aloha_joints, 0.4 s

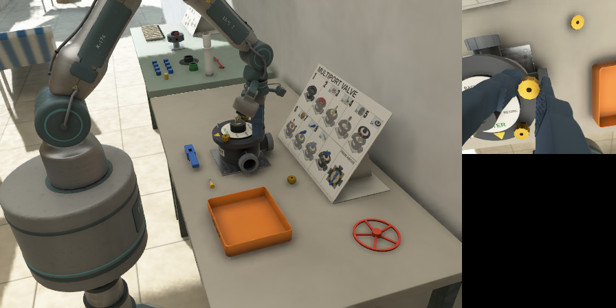R joints -14 33 106 0 41 -146, 547 126 147, 0 0 -100, -35 -94 0, 25. Torso joints 259. Base. Camera 311 -936 749, 12 84 -53, 98 -17 -5
[-0.240, 0.575, 1.853, -0.007, 0.711, -2.542, 0.27, 0.259, 0.000, 0.000, 0.000]

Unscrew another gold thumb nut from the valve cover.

[-0.135, 0.652, 1.937, -0.003, 0.551, -1.905, 0.00, 0.259, 0.000, 0.000, 0.000]
